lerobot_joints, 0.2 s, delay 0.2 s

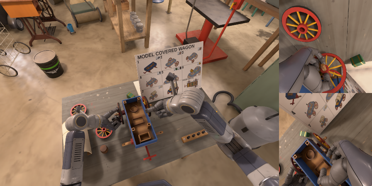R joints 14 50 -49 101 40 -100 126, 494 28 176, 9 81 -58, 48 -55 -69, 20, tips 17 23 106, 17 72 108, 6 43 75, -10 41 66, -21 39 60. L joints 53 37 -55 83 73 -82 137, 550 155 81, 53 -84 -12, 26 3 96, 13, tips 17 -27 106, 19 -66 108, 6 -45 63, -10 -43 56, -22 -42 51. Torso joints 534. Base. Camera 204 122 731, 57 -10 -81, -16 -99 2
{"right_j1.pos": 14.1, "right_j2.pos": 50.0, "right_j3.pos": -48.8, "right_j4.pos": 101.3, "right_j5.pos": 40.1, "right_j6.pos": -100.2, "right_j7.pos": 126.4, "right_grip.pos": 21, "right_thumb_x.pos": 17.0, "right_thumb_y.pos": 22.8, "right_thumb_z.pos": 106.4, "right_index_x.pos": 16.8, "right_index_y.pos": 71.7, "right_index_z.pos": 108.1, "right_middle_x.pos": 6.4, "right_middle_y.pos": 43.2, "right_middle_z.pos": 74.6, "right_ring_x.pos": -9.8, "right_ring_y.pos": 40.6, "right_ring_z.pos": 65.9, "right_little_x.pos": -21.0, "right_little_y.pos": 39.4, "right_little_z.pos": 59.9, "left_j1.pos": 52.6, "left_j2.pos": 37.2, "left_j3.pos": -55.0, "left_j4.pos": 83.1, "left_j5.pos": 73.1, "left_j6.pos": -81.8, "left_j7.pos": 136.7, "left_grip.pos": 14, "left_thumb_x.pos": 16.9, "left_thumb_y.pos": -27.4, "left_thumb_z.pos": 106.1, "left_index_x.pos": 19.3, "left_index_y.pos": -66.4, "left_index_z.pos": 107.8, "left_middle_x.pos": 6.3, "left_middle_y.pos": -44.6, "left_middle_z.pos": 62.8, "left_ring_x.pos": -10.0, "left_ring_y.pos": -42.5, "left_ring_z.pos": 55.7, "left_little_x.pos": -21.8, "left_little_y.pos": -41.7, "left_little_z.pos": 50.9, "t1.pos": 534.4, "forward.pos": 0.0, "left.pos": 0.0, "turn_left.pos": 0.0}

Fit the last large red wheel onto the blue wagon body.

{"right_j1.pos": 14.1, "right_j2.pos": 50.0, "right_j3.pos": -48.8, "right_j4.pos": 101.4, "right_j5.pos": 40.1, "right_j6.pos": -100.2, "right_j7.pos": 126.4, "right_grip.pos": 21, "right_thumb_x.pos": 17.1, "right_thumb_y.pos": 22.6, "right_thumb_z.pos": 106.6, "right_index_x.pos": 16.5, "right_index_y.pos": 71.1, "right_index_z.pos": 108.3, "right_middle_x.pos": 6.4, "right_middle_y.pos": 43.2, "right_middle_z.pos": 74.7, "right_ring_x.pos": -9.8, "right_ring_y.pos": 40.5, "right_ring_z.pos": 65.9, "right_little_x.pos": -20.8, "right_little_y.pos": 39.5, "right_little_z.pos": 59.3, "left_j1.pos": 52.6, "left_j2.pos": 37.2, "left_j3.pos": -55.0, "left_j4.pos": 83.1, "left_j5.pos": 73.1, "left_j6.pos": -81.8, "left_j7.pos": 136.7, "left_grip.pos": 23, "left_thumb_x.pos": 15.9, "left_thumb_y.pos": -20.3, "left_thumb_z.pos": 106.7, "left_index_x.pos": 17.1, "left_index_y.pos": -71.3, "left_index_z.pos": 107.7, "left_middle_x.pos": 6.3, "left_middle_y.pos": -44.1, "left_middle_z.pos": 71.4, "left_ring_x.pos": -9.8, "left_ring_y.pos": -40.0, "left_ring_z.pos": 61.4, "left_little_x.pos": -20.9, "left_little_y.pos": -39.4, "left_little_z.pos": 56.1, "t1.pos": 534.4, "forward.pos": -0.2, "left.pos": -0.2, "turn_left.pos": 0.0}
